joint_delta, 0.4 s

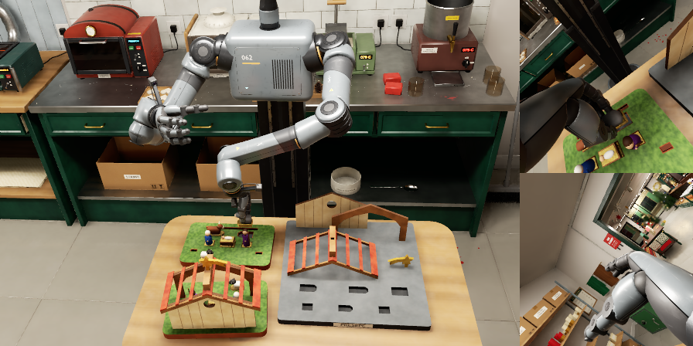R joints 27 31 0 99 -85 35 -137, 614 -106 603, 12 98 17, 98 -15 13, 96, tips 17 -13 122, 29 106 123, 6 107 125, -18 107 121. L joints 73 20 -90 87 99 -75 -99, 429 -60 109, 24 3 -97, 97 6 24, 22, tips 16 -27 124, 25 -65 125, 6 -65 125, -13 -42 56. Torso joints 869. Base. Camera 1660 284 1251, -78 -18 -60, -17 98 -7

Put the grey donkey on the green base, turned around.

R499500500500501500499500 L478478486469480515478485t501486496i499508498m500507497r500500500
